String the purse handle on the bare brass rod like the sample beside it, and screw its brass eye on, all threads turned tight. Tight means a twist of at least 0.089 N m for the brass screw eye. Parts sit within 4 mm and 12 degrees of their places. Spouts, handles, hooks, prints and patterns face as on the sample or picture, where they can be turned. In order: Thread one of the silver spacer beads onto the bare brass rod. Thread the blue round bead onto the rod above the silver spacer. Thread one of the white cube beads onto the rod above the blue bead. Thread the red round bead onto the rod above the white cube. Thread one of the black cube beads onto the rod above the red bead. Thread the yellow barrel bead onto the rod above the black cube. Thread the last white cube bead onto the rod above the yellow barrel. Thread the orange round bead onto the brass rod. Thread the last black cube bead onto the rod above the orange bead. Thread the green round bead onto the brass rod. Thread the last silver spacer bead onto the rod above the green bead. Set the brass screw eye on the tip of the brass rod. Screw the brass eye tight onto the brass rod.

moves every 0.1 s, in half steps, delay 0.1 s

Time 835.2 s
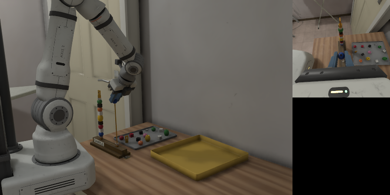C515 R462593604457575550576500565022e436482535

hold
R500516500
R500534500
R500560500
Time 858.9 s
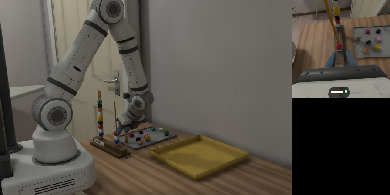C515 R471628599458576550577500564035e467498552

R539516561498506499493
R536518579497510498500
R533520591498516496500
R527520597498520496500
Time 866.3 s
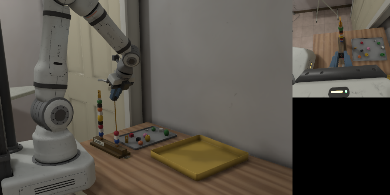C515 R462590603463583542576500565016e430481532

R499512502
R500512500
R500500500
hold
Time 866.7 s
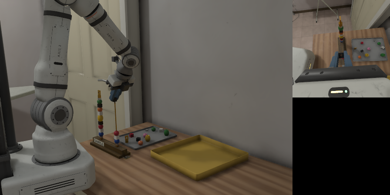C515 R462591603463583543576500565016e431481533

hold
hold
hold
hold
R500490500
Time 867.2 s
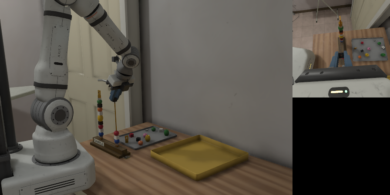C515 R462591603463583543576500565016e431481532

R501484498
R508486491
R514494486
R518500483
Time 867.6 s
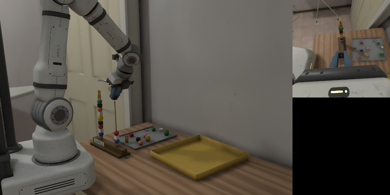C515 R463588602464583543576500565016e430480531

R514500486
R509500489
hold
R500500500
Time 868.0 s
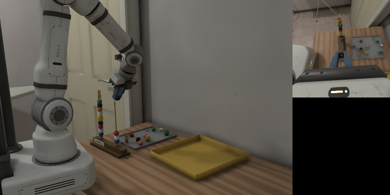C515 R466588600463583543576500565016e430480531

hold
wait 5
R499500502
R495500504
R493502507
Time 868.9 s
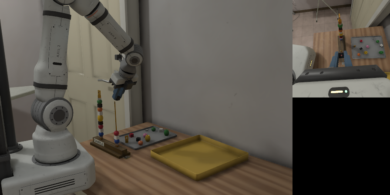C515 R465588600463583543576500565016e430480531

R492502509
R492502509
R492502509
R491502506
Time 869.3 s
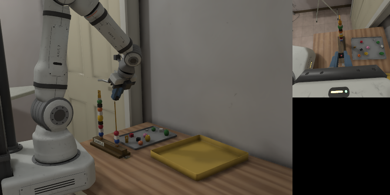C515 R464589602463583543576500565016e430480531

R491502506
R493504507
R495506504
R498510503
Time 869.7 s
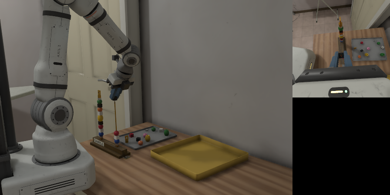C515 R462589603463583543576500565016e430480532

R500510500
R500512500
R500510500
R500508500
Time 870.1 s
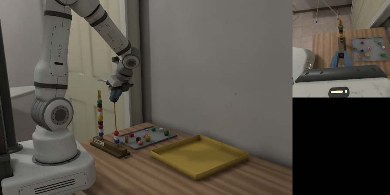C515 R462592603463583543576500565016e432481533

R500504500
hold
hold
R500514500
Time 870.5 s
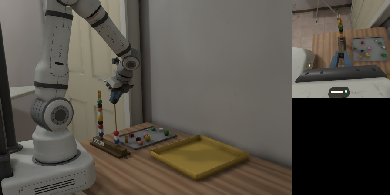C515 R462593603463583543576500565016e432481534

R500530500
R500554500
R499582502
R501588503
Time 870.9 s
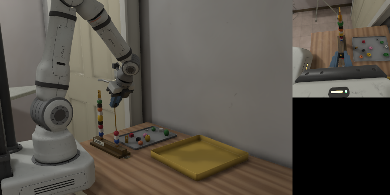C515 R462602604463583542576501565016e438483539

R501588498
R501584498
R502574501
R500554500
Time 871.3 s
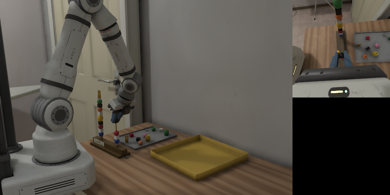C515 R462620604463583543576501565016e450489550

R498534499501500498512
R500516500
hold
hold
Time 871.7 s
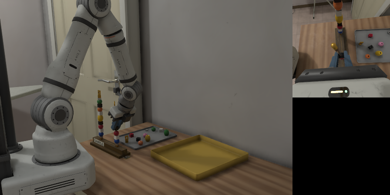C515 R462625604464583543576500565026e454492553

hold
hold
hold
hold
R512496486
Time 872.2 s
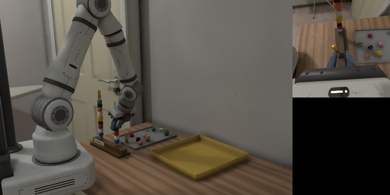C515 R462624604464583543576500565028e454492553

R522492474
R530490465
R531492470500502500500
R537500491498504499500
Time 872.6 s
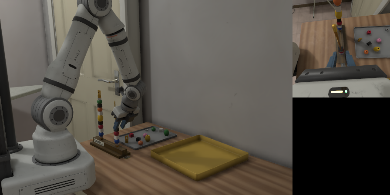C515 R468623598464583543576499565028e456491548

R544508517498508499507
R553520547498514499500
R557528566498518499500
R556534578498522499500
